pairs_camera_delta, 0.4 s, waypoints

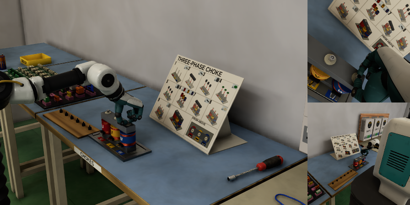R -85 77 1389, 1 94 35, 77 -23 59, 0, tips 17 35 106, 19 56 108, 7 44 68, -9 41 60, -21 40 55. Base. Camera 663, -1 -94 -35

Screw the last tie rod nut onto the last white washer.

position x=-2 y=+2 z=-2 rotation rx=+0.2 ry=+40.8 rz=+15.3 thumb thumb_x=+1 thumb_y=+6 thumb_z=-3 index index_x=+1 index_y=-6 index_z=-3 middle middle_x=+0 middle_y=+0 middle_z=-5 ring ring_x=+0 ring_y=+1 ring_z=-3 little little_x=-1 little_y=+1 little_z=-3 | base forward=+0 left=+0 turn_left=+0.0
